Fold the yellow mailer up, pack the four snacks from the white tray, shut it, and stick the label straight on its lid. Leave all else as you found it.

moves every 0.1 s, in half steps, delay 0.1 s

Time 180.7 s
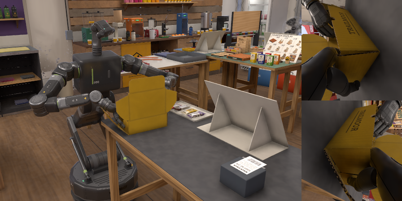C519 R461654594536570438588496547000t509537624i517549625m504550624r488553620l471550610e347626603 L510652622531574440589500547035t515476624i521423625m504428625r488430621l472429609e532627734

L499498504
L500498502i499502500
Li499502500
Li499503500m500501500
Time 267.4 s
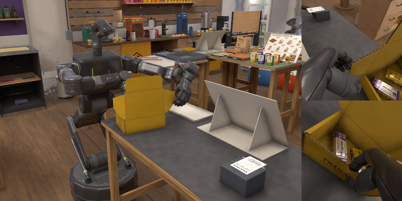C519 R471650626500600499546499411000t515537623i523552625m506551624r490541563l479539559e394598603 L527625613436577491477492597044t515483624i521424625m504424625r487423621l472421609e531613711

Rr500501498 L469502547490500498500
Rt505532483r500501497l501501497 L466504538488502498500
L464506530488502498500i500502500
Rt504533482r499501497l500500498 L461506521488502498500
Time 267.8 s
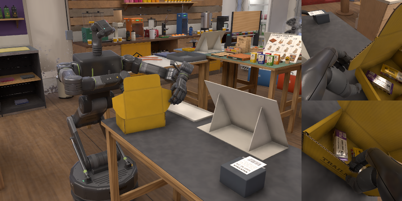C519 R471650626500600500546500411000t516538623i526550624m506550623r490542559l479539556e394599603 L522626622438577486477499597045t515483624i521422625m504424625r487423621l472421609e533618724

Rl500500498 L461504515488502498500i501503500
L460500507486502497500i501503500
Ri493485493m498486492r500501499l500501498 L460498496484502497500
L458496488482500497500
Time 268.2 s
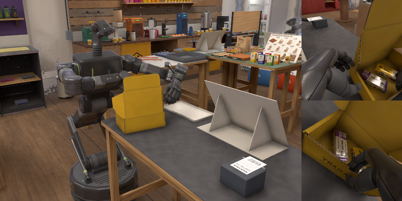C519 R471650626500600499545499411000t516538623i527550624m506550623r490543557l479540553e394599603 L515627625439577479477509597045t515483624i521423625m504424625r487423621l472421609e533621731

L460496484482500497500i501502500
Ri497484491l500501499 L491492496486502497500
L528490513e505494519
L552488526
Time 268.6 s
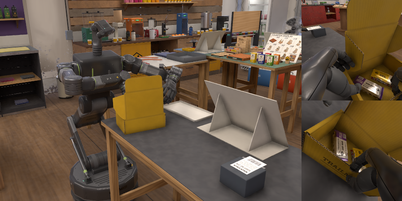C519 R471650626501600500546499411000t515539622i522551624m507550624r490543556l478541552e394599603 L509626623441575470478520595043t515483624i521426625m504424625r487423621l472421609e533624733

L558488529i501499500
L556490529i500499500
L552492526i500499500
L533494519i499499500
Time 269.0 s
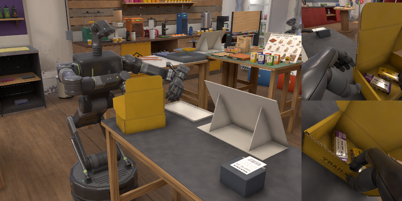C519 R471650626500600499546499411000t515539622i524551624m507550624r490544556l478541551e394599603 L521625628441575470478521595044t515483624i522425625m504424625r487423621l472421609e534622738

hold
hold
hold
R497494504t502517493i497492496m498492496
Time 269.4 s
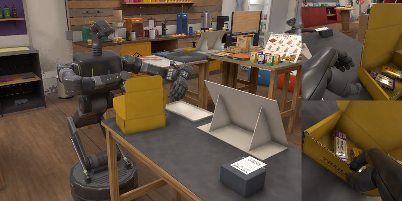C519 R471650626500600499546499411000t515539622i524551624m507550624r490544556l478541551e394599603 L525624631441575470478521595044t515483624i521424625m504424625r487423621l472421609e534621739

R497484504t499500500i500499500m500499500
R497482504t500499500i500501500m500501500
Rt500499500i501501500m501501500
Rt500499499i500502499m500502499
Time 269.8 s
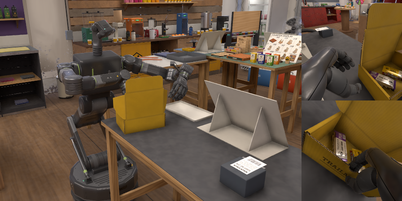C519 R471648627500600500546500411001t516536623i524553625m507552625r490544556l478541551e394598603 L525624631441575470478521595044t515483624i521424625m504424625r487423621l472421609e534621740

R498492500t500498499i500502499m500502499
R498472500t500491500i500510500m500512500r500498503l500499501
R498448500t500487501i500514501m500516501r500499503l501497503 L498498500
R496436501t500490502i500512502r500498506l501498505e500462502
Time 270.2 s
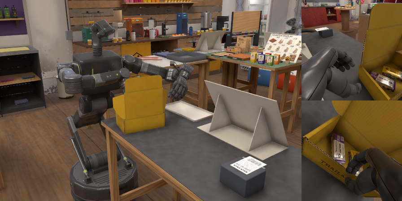C519 R471644627500600500546500411014t515531623i524559624m507559624r490542558l478541552e394597603 L525624631441575470478521595044t515483624i521424625m504424625r487423621l472421609e534621740

R496430497500500498500t500498501i499504501m499504501r500499503e496460501
R490424486505500487500i499501501m499500501e469470490
R484418475509502473500r500500502l500500502e441482479
R480412468513504466500e427488476
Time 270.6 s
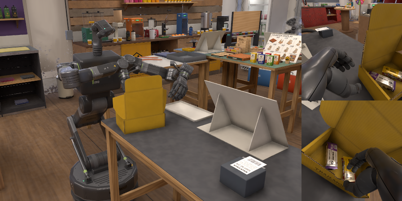C519 R470630625506600502546499411027t515526624i524567626m506567625r490541562l478539557e392590603 L525624631441575470478521595044t515483624i521424625m504424625r487423621l472421609e534621739

R480410468513504464500r500500502e426494480
R480412468513502464500r500500502l501500502e428498484
R482414468513502464500e429502487
R482414466513502464500e433506489
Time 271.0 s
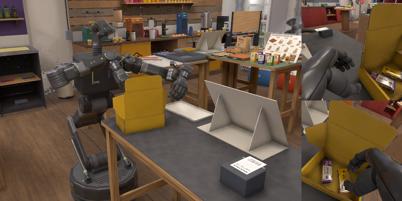C519 R467611619532594510543496410026t515526624i523568626m506567625r490541564l479539559e376588598 L525624630441575470478521595044t515483624i521424625m504424625r487423621l472421609e534621739

R485414462513504464500r500499501e438506492
R493420452513502466500
R506426438514500468500
R517436422514500470500
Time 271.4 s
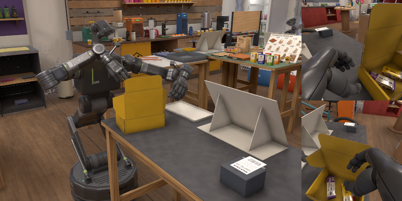C519 R467594610554582518540494409026t515526624i523568626m506567625r490540566l479539560e364588597 L525624630441575470478521595044t515483624i521424625m504424625r487423621l472421609e534621739

R527446413513500472500
R529452410513500474500
R528456416511500476500e508510500
R516490448505500485500
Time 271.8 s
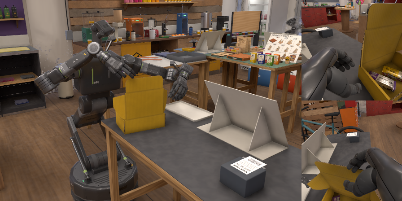C519 R473582592568568526540495408026t515526624i523568626m506567625r490540566l479539560e362592597 L525624630441575470478521595044t515483624i521424625m504424625r487423621l472421609e534621739

R506524481501500492500
R498544500
R496544501
R495528503
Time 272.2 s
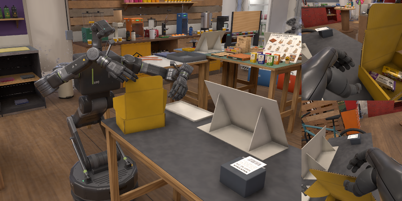C519 R475587587572564527540495408026t515526624i523568626m506567625r490540566l479539560e361596596 L525624630441575470478521595044t515483624i521424625m504424625r487423621l472421609e534621740

hold
hold
Rt500501501i500496500m500497500
Rt500503501i500494500m500495500
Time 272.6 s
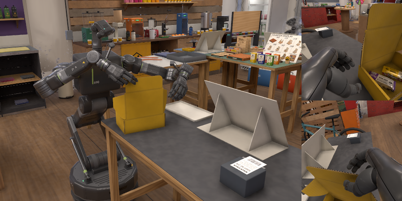C519 R475590588572564527540495408026t515526624i523567626m506567625r490540565l479539560e360599596 L525624630441575470478521595044t515483624i521424625m504424625r487423621l472421609e534621740

Rt500504501i500494500m500495500
Rt500506500i500493500m500495500
Rt499506500i500493500m500495500r500500501
Rt499506500i500493500m500494500
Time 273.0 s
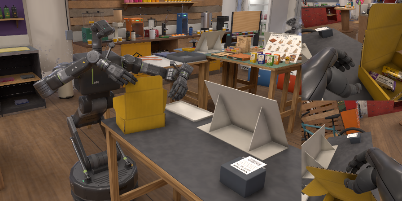C519 R475590588572564527540495408014t515531625i524559626m506561626r490540565l479539560e360599596 L525624630441575470478521595044t515483624i521424625m504424625r487423621l472421609e534621739

Rt500506500i500493500m500494500
Rt500506499i500494499m500494499
Rt500506500m500495500
Rt501506498i499496498m500498499
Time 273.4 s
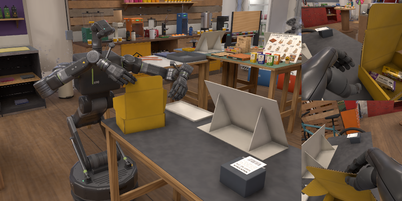C519 R475590588571564527540495408001t515537625i524552626m506553625r490540566l479539560e360599596 L525624630441575470478521595044t515483624i521424625m504424625r487423621l472421609e534621739

Rt501512495i498493497m500497497r500500498l500500498
Rt502518492i497490496m500494495r500500497
Rm500495497l501500497
Rr500500497l501501497
Rt502516494i498490496m499495498r500500497
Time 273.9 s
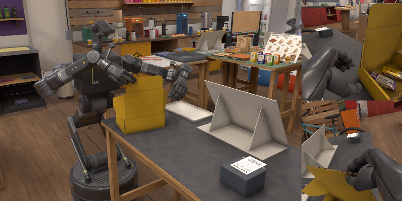C519 R475590588571564527540495408000t515539624i523552626m507552624r490540563l479539557e361599596 L525624630441575470478521595044t515483624i521424625m504424625r487423621l472421609e534621739

Rr500500497l500500498
R497498504498500500500r500500497l500500498
R491500517485500493500
R484502532474500489500r500501497l500501498
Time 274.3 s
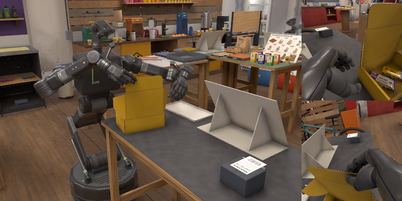C519 R475590588572564527540495408000t515539624i524552626m506552624r490540560l479539554e360599596 L525624630441575470478521595044t515483624i521424625m504424625r487423621l472421609e534621740

R478504541466500485500
R480506543464500485500
R481508537464500485500t501516494r499501499l500501499e473524505
R487508528466500485500
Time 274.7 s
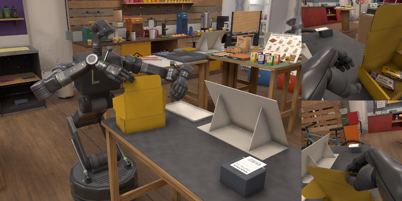C519 R472590595578562513538471412000t516539624i524552626m506551624r490541557l479540552e355603597 L525624631441575470478521595044t515483624i521424625m504424625r487423621l472421609e534621740

R490510520466500485500
R491512517464498485500i497489496r500502499l500501499
R491514515464498485500
R493516513464500485500t499515494i496487495m500496498
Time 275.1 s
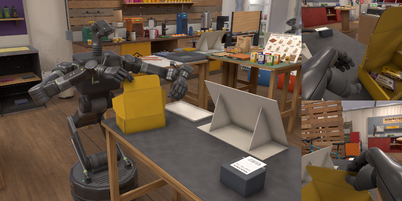C519 R470591599584554499533447422000t517539624i525553626m506551624r490542556l478542551e351609598 L525624630441575470478521595044t515483624i521424625m504424625r487423621l472421609e534621739

R496518511466500485500e490548512
R496522509466500485500e489550514
R497528507466500485500e489556516
R497532506466500485500t497513495e490562520
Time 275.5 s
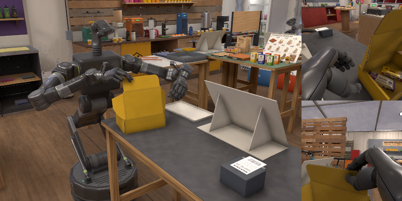C519 R469593601589543487526426439000t518540623i525555627m507551624r490543556l478542551e348618600 L525624631441575470478521595044t515483624i521424625m504424625r487423621l472421609e534621739

R500536502466502487500e491568527
R500542498466502487500t496511496e494572533
R500546498464502485500t495510496i495482493m499494497e495578540
R500548498466500485500
